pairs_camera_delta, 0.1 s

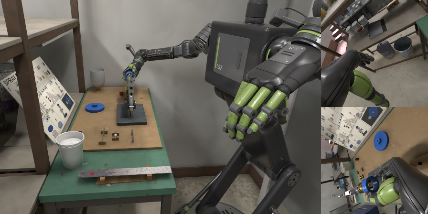R -164 -168 1251, 16 40 -90, -73 67 16, 22, tips 15 21 124, 15 72 125, 7 45 62, -11 43 56, -22 42 51. L 169 28 410, -4 92 40, 92 -12 37, 96, tips 15 12 123, 21 -106 124, 4 -106 125, -13 -107 122, -28 -104 102. Base. Camera 534, 4 -92 -40

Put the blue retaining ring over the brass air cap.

R: position x=+0 y=+2 z=-3 grip=-15 thumb thumb_x=+2 thumb_y=+21 thumb_z=-5 index index_x=+3 index_y=-21 index_z=-5 middle middle_x=+0 middle_y=+0 middle_z=+0 ring ring_x=+0 ring_y=+0 ring_z=+0 little little_x=+1 little_y=-1 little_z=+1 | L: position x=+0 y=+0 z=+0 rotation rx=+0.0 ry=+0.0 rz=+0.0 | base forward=+0 left=+0 turn_left=+0.0
